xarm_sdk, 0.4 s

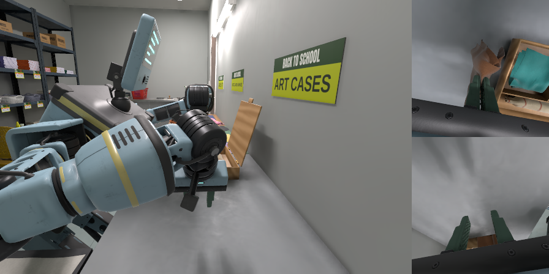R 468 -335 130, -3 47 -88, -100 -10 -1, 39. L 447 -17 154, 1 -2 -100, -10 99 -2, 4. Base. Camera 495 -791 398, -3 97 -23, 100 3 2
right.set_servo_cartesian([467.9, -334.7, 130.4, -179.2, 28.2, -84.0])
right.set_gripper_position(298)
left.set_servo_cartesian([446.7, -17.0, 153.7, -178.7, 0.3, -174.2])
left.set_gripper_position(30)
base.move(0.0, 0.0, 0.0)

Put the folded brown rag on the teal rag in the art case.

right.set_servo_cartesian([467.8, -334.7, 129.8, -179.2, 28.2, -84.0])
left.set_servo_cartesian([442.0, 22.8, 152.3, -177.4, 0.2, -174.2])
left.set_gripper_position(42)
base.move(-0.1, -0.1, 0.0)
